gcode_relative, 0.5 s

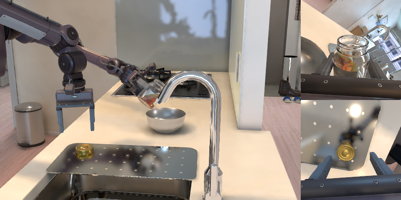R 499 6 93, 0 0 -100, -85 -52 0, 84. L 644 282 150, 77 -62 -14, -33 -58 74, 68. Camera 1168 -953 495, -38 88 -26, 92 40 -1

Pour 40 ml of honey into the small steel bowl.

T1 G91 G1 X-13.3 Y-38.7 Z39.8 A0.3 B0.1 C-3.3 S83.7
T2 G91 G1 X-0.4 Y-1.5 Z-6.4 A-9.8 B5.2 C-0.4 S45.4
